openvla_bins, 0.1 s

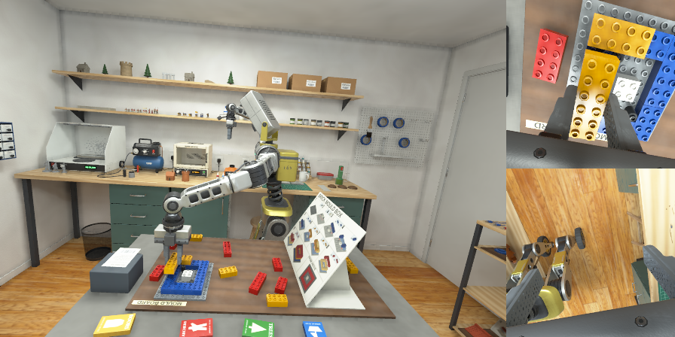R -171 -226 1660, -7 98 18, -2 -19 98, 110. L -275 316 792, -7 98 19, 100 6 5, 30. Base. Camera 1379, 7 -98 -18

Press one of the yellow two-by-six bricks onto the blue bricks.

128 128 128 128 128 128 255 128 128 128 128 128 128 47 128 128 128
